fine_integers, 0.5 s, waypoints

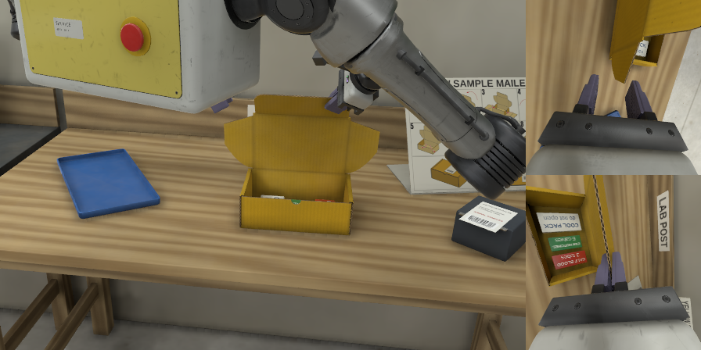R 472 -134 265, 31 66 -69, 74 29 61, 3. L 432 129 239, 14 -49 -86, -93 -36 6, 45. Base. Camera -629 -515 608, 82 41 -41, 46 -89 2
47160,-13417,26502,-13800,-24781,-12163,260,43249,12885,23918,22767,-15274,5651,4451,0,0,0

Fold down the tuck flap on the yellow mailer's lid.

45021,-14184,23585,-10753,-25318,-20838,38,43211,12909,23923,22776,-15275,5649,4451,-5,4,-1
